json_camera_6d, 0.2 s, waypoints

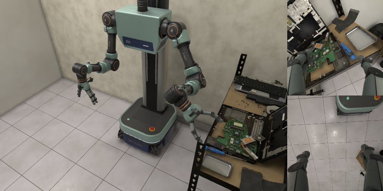R -392 21 1465, 2 79 61, 86 30 -42, 126, tips 0 -75 146, 12 74 147, -12 74 147. L 306 160 985, 71 70 2, -70 71 -8, 116, tips 0 67 146, 12 -66 147, -12 -66 147. Camera 1537, -2 -79 -61
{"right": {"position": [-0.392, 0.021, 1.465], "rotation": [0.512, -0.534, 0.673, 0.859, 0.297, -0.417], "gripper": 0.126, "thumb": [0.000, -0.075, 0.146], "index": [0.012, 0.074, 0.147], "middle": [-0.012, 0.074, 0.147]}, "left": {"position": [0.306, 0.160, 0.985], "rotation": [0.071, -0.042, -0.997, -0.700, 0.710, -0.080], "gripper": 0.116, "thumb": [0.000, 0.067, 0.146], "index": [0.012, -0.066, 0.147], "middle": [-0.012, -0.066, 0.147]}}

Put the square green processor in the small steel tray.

{"right": {"position": [-0.392, 0.021, 1.465], "rotation": [0.512, -0.533, 0.674, 0.859, 0.297, -0.417], "gripper": 0.126, "thumb": [0.000, -0.075, 0.146], "index": [0.012, 0.074, 0.147], "middle": [-0.012, 0.074, 0.147]}, "left": {"position": [0.317, 0.165, 0.987], "rotation": [-0.031, 0.113, -0.993, -0.736, 0.670, 0.099], "gripper": 0.100, "thumb": [0.000, 0.059, 0.145], "index": [0.012, -0.055, 0.147], "middle": [-0.012, -0.056, 0.147]}}
